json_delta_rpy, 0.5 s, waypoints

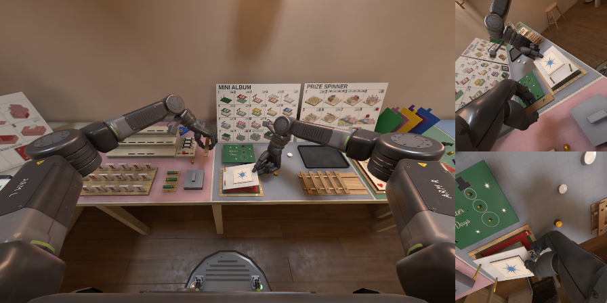R 454 -119 63, -49 74 -46, 4 -51 -86, 0, tips 16 40 124, 24 53 125, 7 54 126, -10 43 56, -22 42 51. L 547 93 116, 0 0 -100, -1 100 0, 13, tips 15 -33 124, 23 -61 125, 6 -61 125, -10 -43 56, -22 -42 51. Base. Head 0 47. Camera 85 0 605, 66 0 -75, 0 -100 0

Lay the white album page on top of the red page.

{"right": {"position": {"x": 0.3, "y": 3.7, "z": -4.1}, "rotation": {"roll": -6.6, "pitch": -0.2, "yaw": 0.0}, "thumb": {"thumb_x": 2.8, "thumb_y": 14.3, "thumb_z": -5.2}, "index": {"index_x": -2.0, "index_y": -7.0, "index_z": -3.3}, "middle": {"middle_x": -1.5, "middle_y": -8.4, "middle_z": -5.0}, "ring": {"ring_x": -0.1, "ring_y": 0.2, "ring_z": -0.2}, "little": {"little_x": 0.5, "little_y": -0.4, "little_z": 0.2}}, "left": {"position": {"x": 0.0, "y": 0.1, "z": 0.0}, "grip": 0.00, "thumb": {"thumb_x": 1.6, "thumb_y": -13.0, "thumb_z": -4.0}, "index": {"index_x": -0.7, "index_y": 6.4, "index_z": -1.9}, "middle": {"middle_x": -0.5, "middle_y": 5.0, "middle_z": -2.2}, "ring": {"ring_x": -0.2, "ring_y": 0.6, "ring_z": -0.2}, "little": {"little_x": 0.3, "little_y": 0.0, "little_z": -0.1}}, "base": {"forward": 0.1, "left": -0.2, "turn_left": 0.0}}
